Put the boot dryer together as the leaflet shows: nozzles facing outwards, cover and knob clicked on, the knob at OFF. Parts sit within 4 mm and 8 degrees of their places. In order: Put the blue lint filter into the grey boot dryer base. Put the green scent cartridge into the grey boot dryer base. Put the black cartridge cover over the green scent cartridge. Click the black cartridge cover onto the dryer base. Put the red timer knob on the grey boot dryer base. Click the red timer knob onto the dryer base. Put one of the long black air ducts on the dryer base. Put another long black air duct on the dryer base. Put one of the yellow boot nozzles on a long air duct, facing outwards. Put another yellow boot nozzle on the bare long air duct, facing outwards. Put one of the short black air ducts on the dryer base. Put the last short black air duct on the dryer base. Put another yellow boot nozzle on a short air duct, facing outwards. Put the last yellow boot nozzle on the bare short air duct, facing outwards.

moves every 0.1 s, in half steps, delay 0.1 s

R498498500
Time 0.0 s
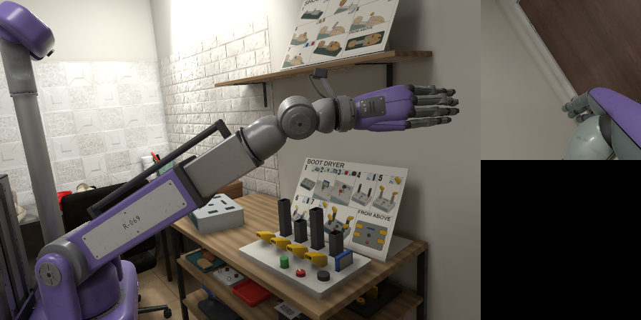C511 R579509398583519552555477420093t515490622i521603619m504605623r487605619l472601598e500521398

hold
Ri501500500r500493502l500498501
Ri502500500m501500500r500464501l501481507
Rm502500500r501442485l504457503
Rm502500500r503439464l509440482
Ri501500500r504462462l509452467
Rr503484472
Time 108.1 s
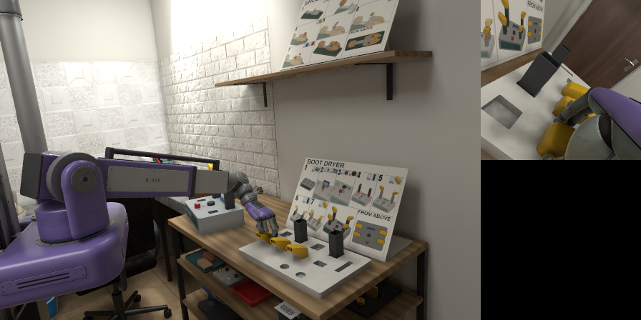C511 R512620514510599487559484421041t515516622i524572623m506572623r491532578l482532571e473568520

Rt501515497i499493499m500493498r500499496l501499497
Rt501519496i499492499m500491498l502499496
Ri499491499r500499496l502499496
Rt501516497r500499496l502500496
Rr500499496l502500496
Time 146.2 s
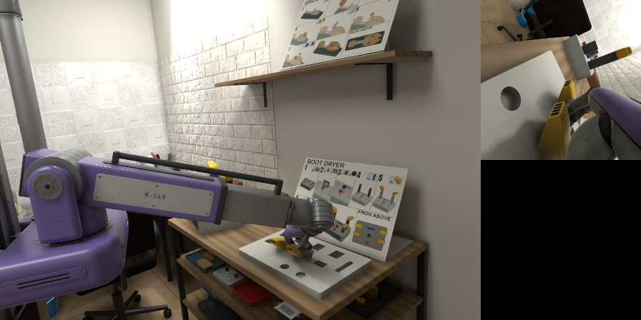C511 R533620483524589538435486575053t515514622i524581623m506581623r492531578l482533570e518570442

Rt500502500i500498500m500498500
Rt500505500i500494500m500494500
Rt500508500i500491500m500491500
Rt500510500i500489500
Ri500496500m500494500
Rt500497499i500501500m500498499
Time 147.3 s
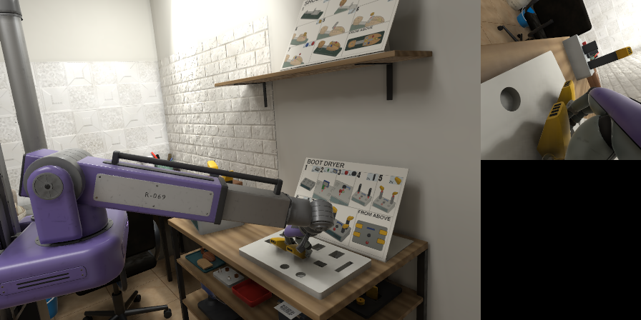C511 R533620483524589538435486575036t515520621i523571623m507571622r492530575l483531566e518570442

Rt501514497r500499496l501499496
Rm499493499r500499496l501499496
Rr500499496l500499496
R500496498
R500478500r500499496l500500498
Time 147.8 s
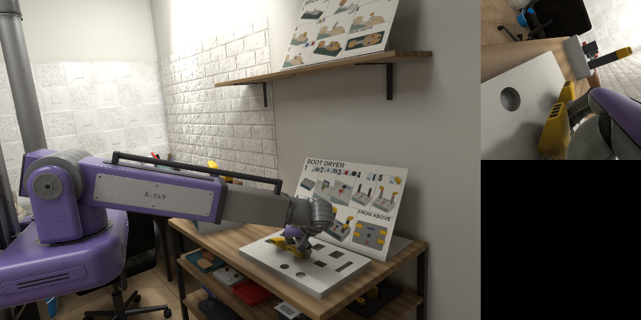C511 R534620483524589538435486575036t515520622i524570623m506570623r492529569l484530559e518570442

R498454504498502500500r500499496l500501498
R488432519490510503500
R475420538485518507500r500500497
R465418553481524508500
R458422562479530508500
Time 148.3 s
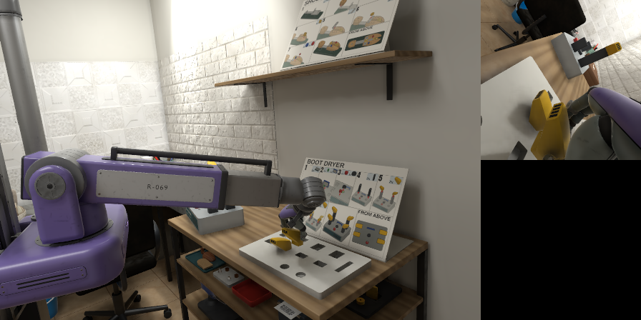C511 R531606489524593528443490581036t515520622i524570623m506570623r492528566l483531557e514558447

R450426565480532506500r500501498
R446430567482534506500
R440436570484534503500
R436442570486534503500
R428448571490534503500
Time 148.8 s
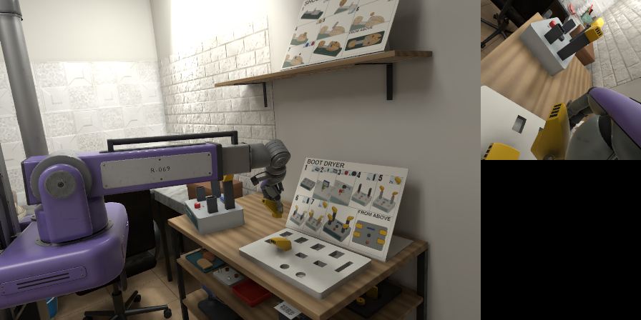C511 R517589506524597504469504595036t515520622i524570623m506570623r492529565l483531557e496538466

R424454573492534503500
R420464572492530501500
R418472570490528501500
R416478570492528499500
R414484570494526497500
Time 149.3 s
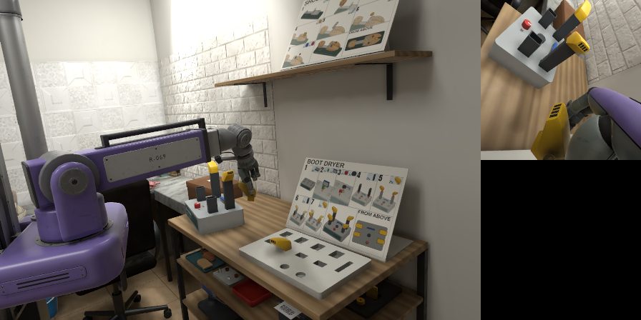C511 R495579526522597486500514599036t515520622i524570623m506570623r492529565l483531557e469526488

R412486566494524497500
R408488567495522494500
R410488565499522490500
R408488565501522488500
R412486566503522488500
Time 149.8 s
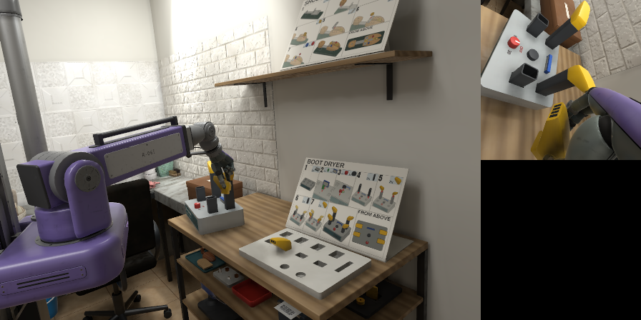C511 R471576544525594478521517596036t515520622i524570623m506570623r492529565l483531557e444524505

R416486572505524487500
R421486580505526487500
R428490585507528489500
R440494590507532489500
R449496595507534489500
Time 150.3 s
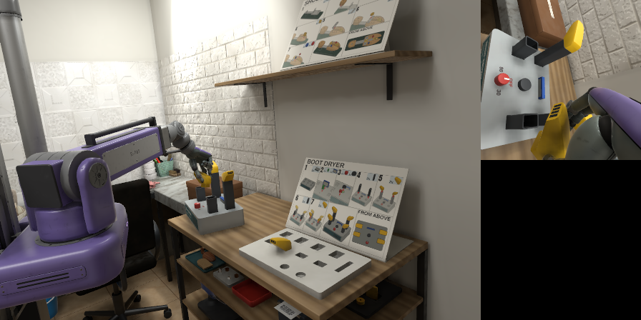C511 R452573565530592475546509588036t515520622i524570623m506570623r492529565l483531557e422524527

R461500596507536489500
R467506597507536489500
R475510597507536489500
R481510596507536489500
R483514594507536489500
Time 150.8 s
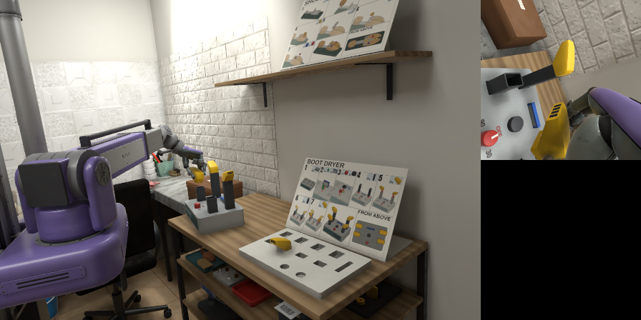C511 R444575591529591470573499569036t515520622i524570623m506570623r492529565l483531557e409528558

R484520590507534489500
R486526586509532487500
R489534579509530487500
R493536557505522489500
R497534534503514494500
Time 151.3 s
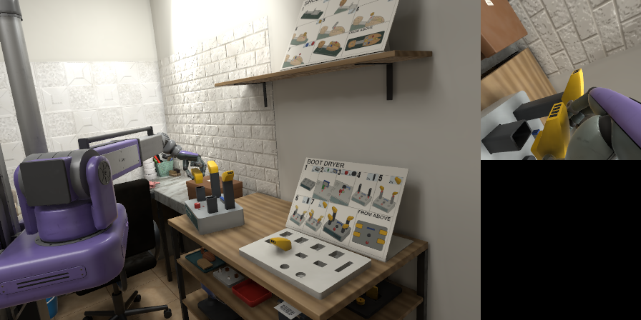C511 R441582612530589467588487546036t515520622i524570623m506570623r492529565l483531557e402538587

R499522512
R500506502502502500500
hold
hold
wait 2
R502502498500502502500
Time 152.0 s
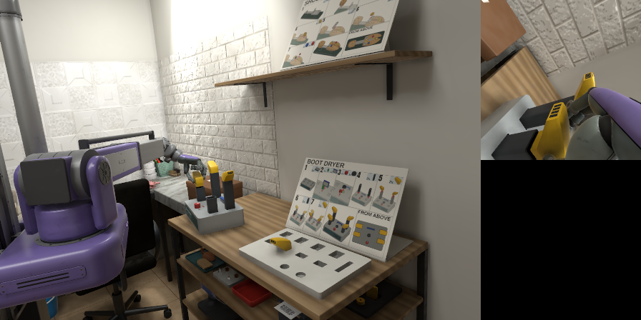C511 R440585613530590467589486543036t515520622i524570623m506570623r492529565l483531557e401541589

R504506498498504504500t500514497i499493499m500493498r499500498
R504510498
R502510498500502502500
R502506498
R502502498
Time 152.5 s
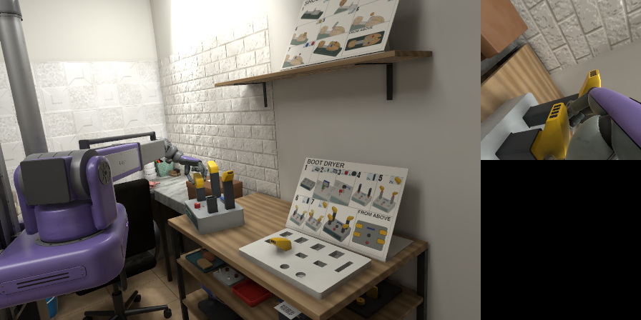C511 R441588613527590466590488541036t515520622i524570623m506570623r492529564l483531557e402542590

hold
hold
R500510498
R500520498
R500516498
hold
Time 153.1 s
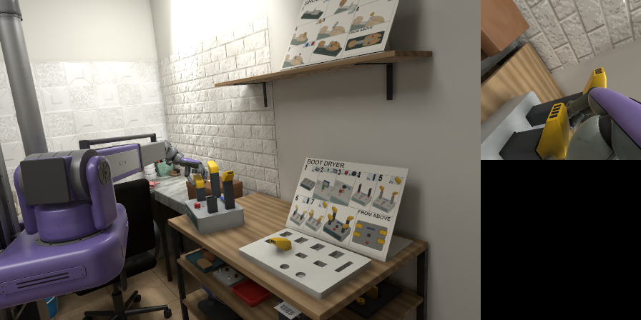C511 R441590613527590466590488541036t515520622i524570623m506570623r492529564l483531557e402545590

hold
Rt501511498i499495499m500494498r500500499
Rt500504500i500498500m500498500
Rt500499500i500501500m500501500r499500500l499500500
Rr499500500l499500500
Rt500499500i500501500m500501500r500500499l501500500
Ri500501500m500501500r501500500l501500500
Rt500497500i500503500m500503500
Rt501494500i500507500m500508500r500500503l500500502
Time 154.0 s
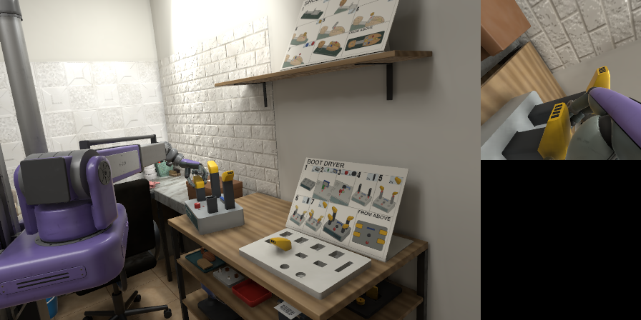C511 R441591613527590466590488541040t514517622i524572623m507572623r492529564l483531556e402545590

Rt501495500i500508500m500508500r500499505l500500508
Rt501498500r499502509l500501510
Rt500501500r499502507l500500505
Rt500501500r499501504l500500505
Ri500501500r500501503l500500505
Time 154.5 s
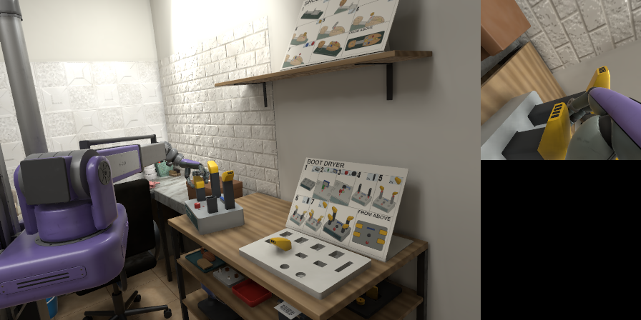C511 R441591613527590466590488541052t515514622i524580623m507581623r491530574l482531565e402545590

Rr500501503
R502494496r500501502
R499476492r500501501l500501502
R499452486502502500500
R505434465506508499500
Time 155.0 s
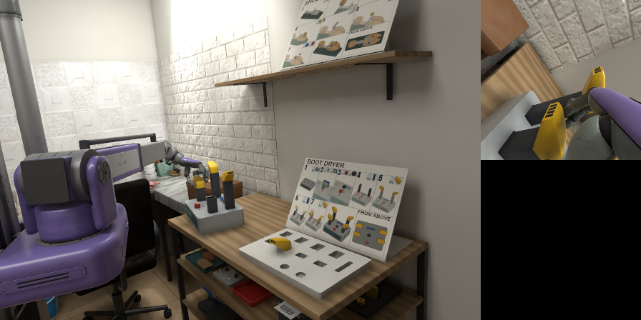C511 R441586612527590466591488541052t515514622i524581623m507581623r491531578l482532570e402541589

R515428440510514499500l500501501
R523428422514516501500
R528434413514518501500
R532442409514520501500
R538448408514522501500
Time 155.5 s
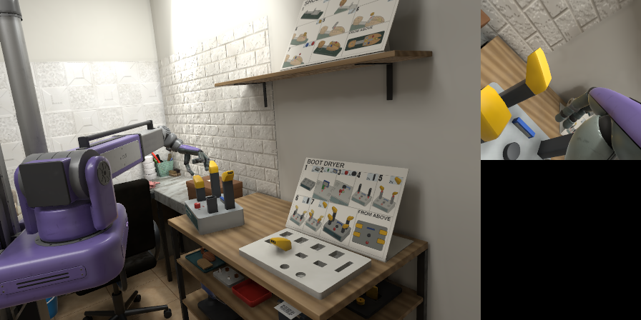C511 R446570593523594474595484526052t515514622i524581623m507581623r491532578l482532570e407526570

R546458407514524501500
R554464409514524499500
R562474412512526499500
R568480415512526499500
R575490421510526499500
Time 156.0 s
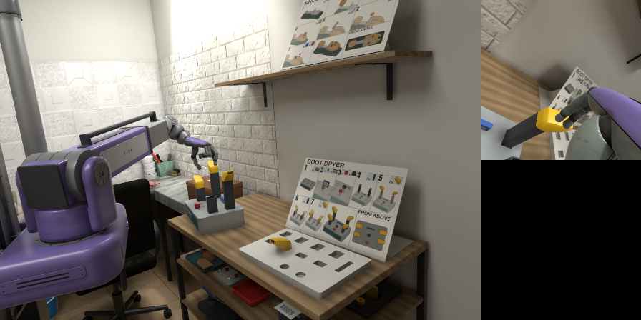C511 R460561571518597482598483502052t515514622i524581623m507581623r491532578l482532570e420519551

R581500422508526497500
R582508428506526497500
R584516426506526499500
R578522427504526502500
R573528423504526502500
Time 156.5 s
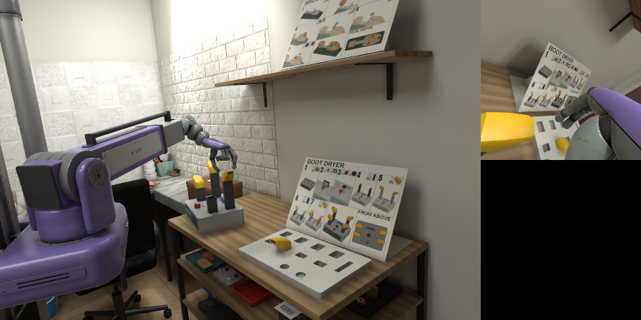C511 R481564552514598485596483478052t515514622i524581623m507581623r491532578l482532570e438521538

R565536420504526502500
R557542416504526504500
R550548415504526504500
R549552417504526504500
R551556421504528502500
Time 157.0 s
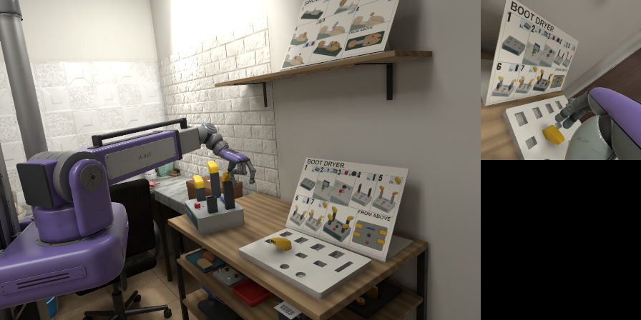C511 R496576531507599487589488456052t515514622i524581623m507581623r491532578l482532570e454530524

R553556423504530500500
R555556427504530498500
R560558428502530496500
R560558432501528494500
R560562434501528494500
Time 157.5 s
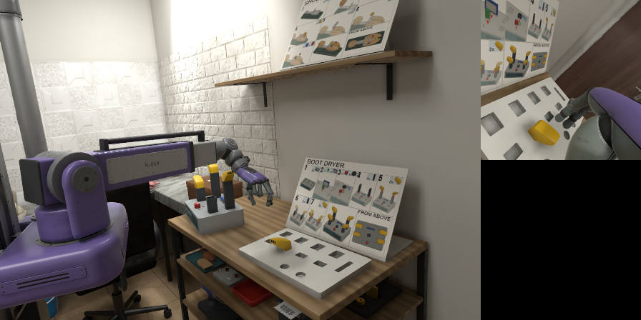C511 R511592512506599488574488434052t515514622i524581623m507581623r491532578l482532570e469543514

R556562437501526492500
R553564441499524492500
R540562454499518492500
R527556467499512494500
R512532483
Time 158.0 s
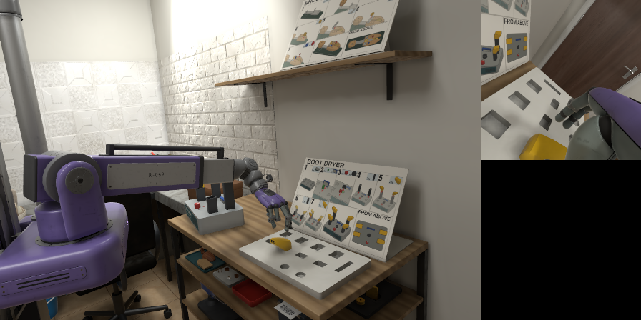C511 R523609499509599488559485421052t515514622i524581623m507581623r491532578l482532570e481558507

hold
hold
hold
R500522498
R498546496
R500550498
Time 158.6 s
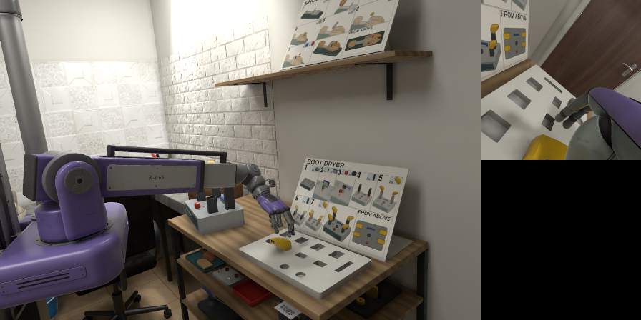C511 R523613498509599487559484421052t515514622i524581623m507581623r491532578l482532570e482563507

R500540498
R500522498
hold
R498500498
hold
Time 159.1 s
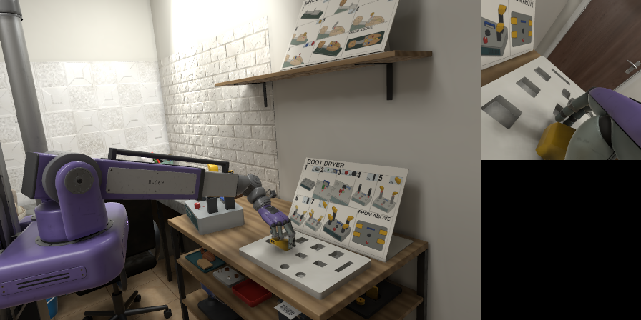C511 R523620498510599487559484421052t515514622i524581623m507581623r491532578l482532570e482568507

R500498498
hold
Rt500503500i500496500m500496500
Rt500506500i500492500m500492500
Rt500509500i500489500m500490500
Rt500509500i500495500m500494500
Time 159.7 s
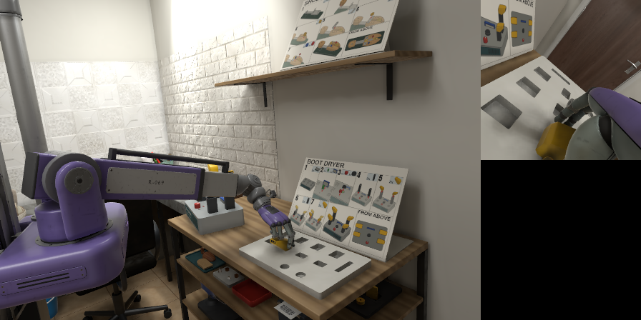C511 R523620498509599487559484421040t515519622i524574623m507574623r491532578l482532570e482568507

Rt500507500i500496500m500495500
Rt501500499i500499500m500497499l501500500
Rt501505498i499495499m499494498r500499496l501499497
Rt501511497i499493499m499492497l502499496
Rm500494498r500499496
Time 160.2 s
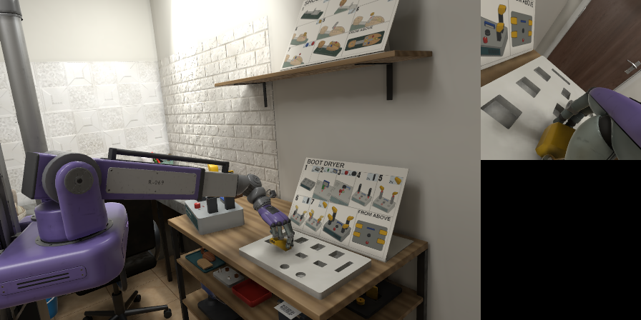C511 R523620498509599487559484421037t515519622i523571623m506571623r492531576l482531568e482568507

Rt501515497i500492499m500491498r500499496l502500496
Rr500499496l501499496
Rr500499496l501499496
Rt501516496i499493499r500499496l501499496
Rr500499496l501500497
R498488498r500499496l501500497
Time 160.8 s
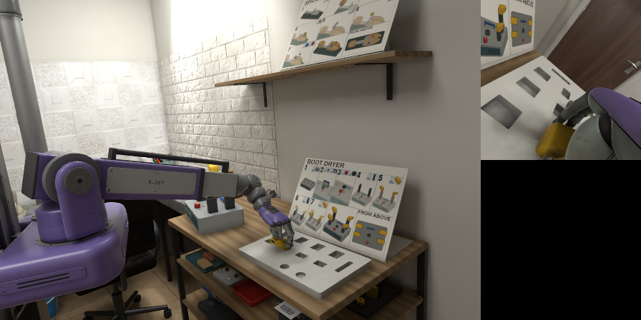C511 R523620498509599487559484421036t515519622i524570623m506570623r492529570l483530561e482568507

R498468498r500499496
R489452511502492500500
R473444531502480502500r500500496l500501499
R456448548500470504500
R447456555500466504500
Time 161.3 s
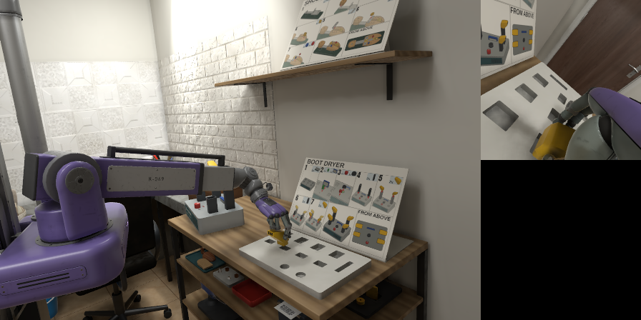C511 R519611503510599489566485426036t515520622i524570623m506570623r492528566l483530557e475558509

R441466556500464502500
R439470556500462502500
R439472554500462502500
R437474552500462502500
R433474552500462502500
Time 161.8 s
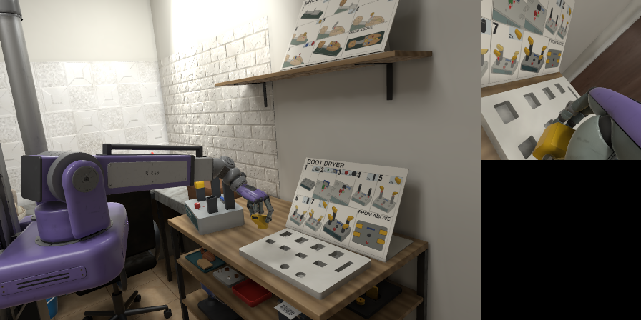C511 R504602518511599491587486452036t515520622i524570623m506570623r492529565l483531557e457551512

R429472553500462502500
R427474553502462502500
R423476555504464502500
R419478560506464501500t500515497r500500498
R417478560510462501500
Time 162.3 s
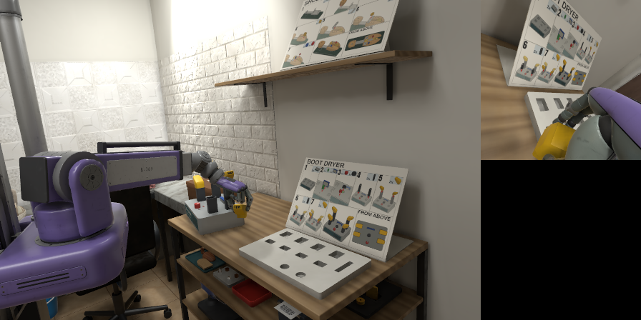C511 R485596533513599496598487483036t515520622i524570623m506570623r492529565l483531557e438546513

R421478558510462501500
R423474559508462501500
R432468567506464499500
R441460574504466498500
R453456581502468498500
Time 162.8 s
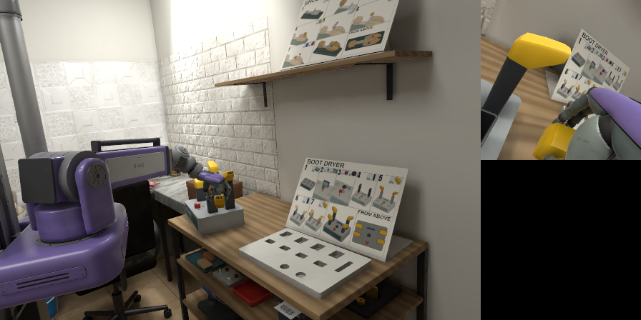C511 R467590548513599505598487512036t514519622i524570623m506570623r492528564l483531557e426542514

R465460582498470496500
R476476568496476496500
R488504545498484498500
R494516525500492500500
hold
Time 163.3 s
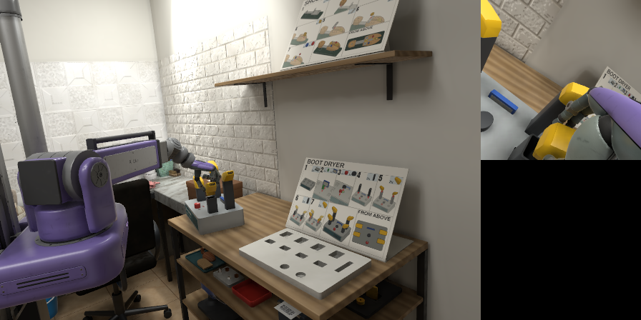C511 R458585567515599506592484536036t514519622i524570623m506570623r492528564l483531557e421538526

R500502500500500500500
hold
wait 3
R502500498
hold
hold
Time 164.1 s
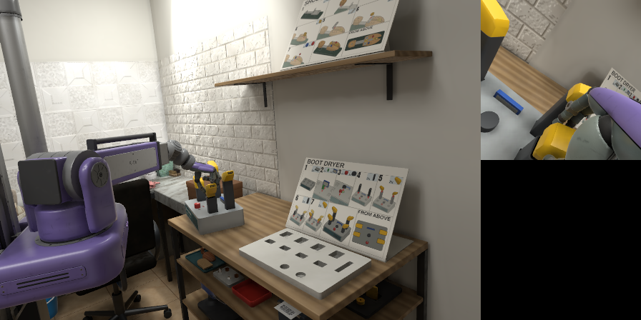C511 R458586567515599506592484536036t514519622i524570623m506570623r492528564l483531557e421539526

hold
R502500498500500502500
R504502498
R502506498498500502500
R500510498
R500508498
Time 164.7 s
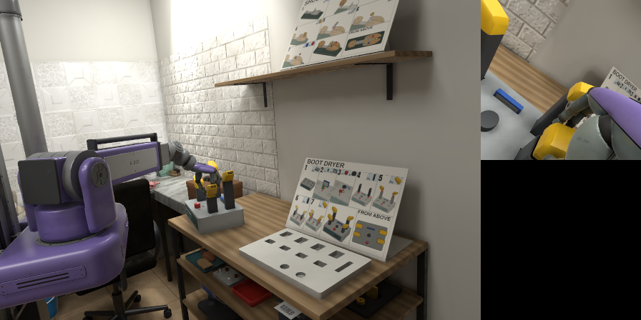C511 R459587567513599505592486536036t514519622i524570623m506570623r492528564l483531557e422540527

hold
hold
hold
R500510498t502516497
R500520498
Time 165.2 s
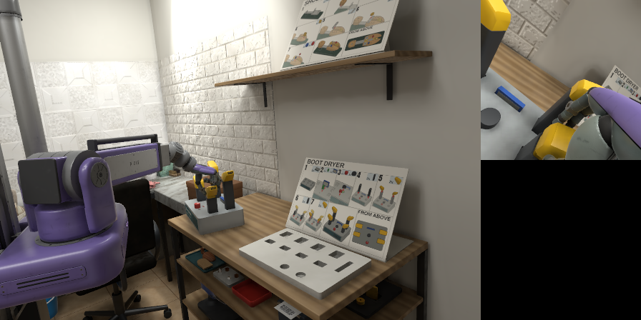C511 R459589567513599505592486536036t514519622i524570623m506570623r492528564l483531557e422541527

R500516498
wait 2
Rt501508499i499496500m500496499r500500499
Rt500499500i500499500m500499500r501500500l501500500
Ri500501500m500501500r499500500l500500499
Rr499500500l499500500
Rt500499500i500501500m500501500l500500501
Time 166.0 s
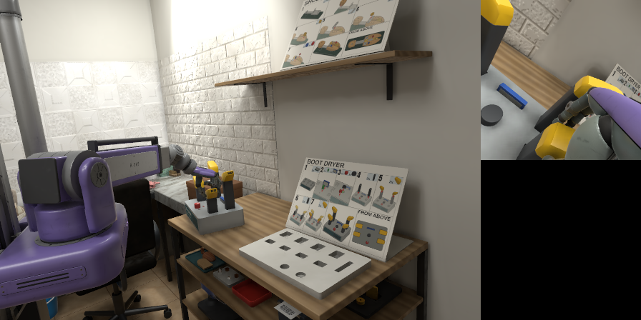C511 R459591567513599505592486536039t515518622i524572623m506571623r492528564l483531556e422542527

Ri500501500m500501500l500500501
Rt500495500i500505500m500505500r500500501
Rt500495500i500508500m500509500r500500503l500500505
Rt500497500r500502509l501499507
Rt500501500l500500506
Rr500501505l500501504
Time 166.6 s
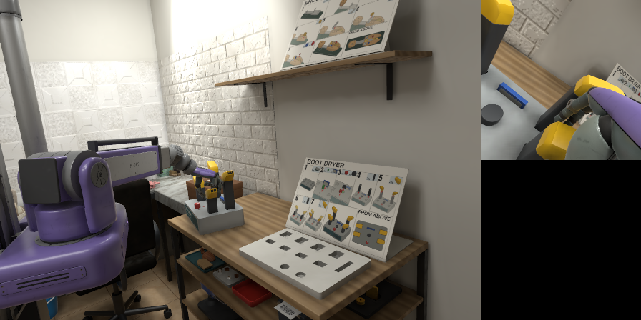C511 R459591567513599505592486536051t515513622i524579623m506580624r492529569l482530561e422543527

Rr499501505l500502507
Rl500502507
Rl500501502
R500486498m500499499l500501502
R496462498
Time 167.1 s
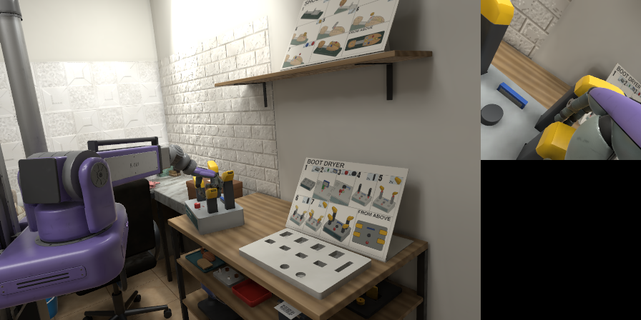C511 R459591567513599505592486536051t515515622i524580623m506581624r491531578l482532569e422543527

R488436497506498499500
R478416496512498497500
R474404498516496497500
R478398504520496496500
R485394507522496494500
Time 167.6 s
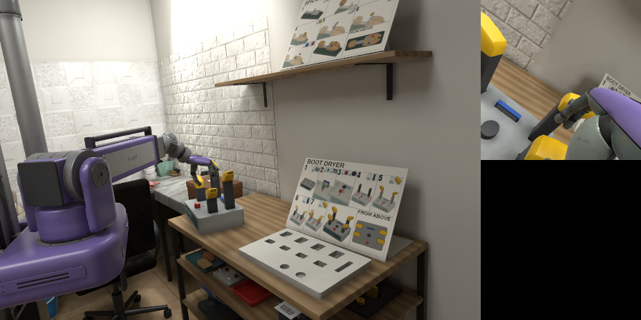C511 R454572568515598513591481537050t515515622i524580623m506580623r491531578l482532569e417527522

R487394509522496494500
R489402507520496496500
R490418505518498496500
R494440503514498497500
R498472502
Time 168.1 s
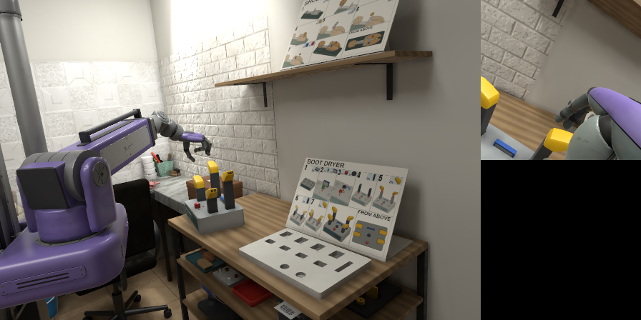C511 R451548570518594530589472535050t515515622i524580623m506580623r491531578l482532569e414513517

hold
hold
hold
hold
hold
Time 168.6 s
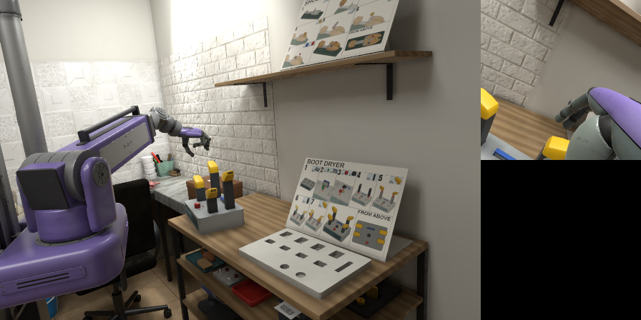C511 R451546571518593532589471535050t515515622i524580623m506580623r491531578l482532569e414513517

hold
hold
hold
hold
hold
